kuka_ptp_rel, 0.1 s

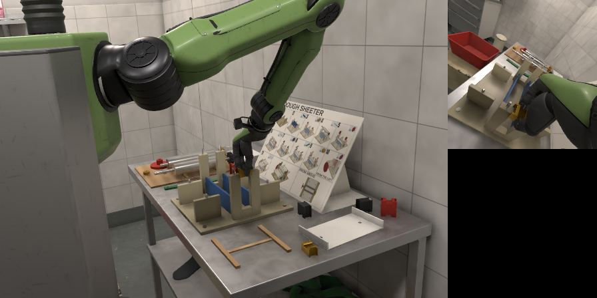R joints -44 122 120 -6 99, 435 -285 155, -1 4 -100, 85 53 1, 18, tips 14 30 124, 20 63 125, 4 64 125, -12 59 121. Torso joints 782. Base. Camera -626 -406 533, 95 16 -28, 14 -99 -6

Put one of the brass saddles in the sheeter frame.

PTP_REL {A1 -0.18, A2 0.01, A3 0.00, A4 -0.10, A5 -0.07}
GRIP(3.9)
SET_ring({ring_x 0.0, ring_y -1.9, ring_z -1.0})
SET_torso({t1 -10.3})
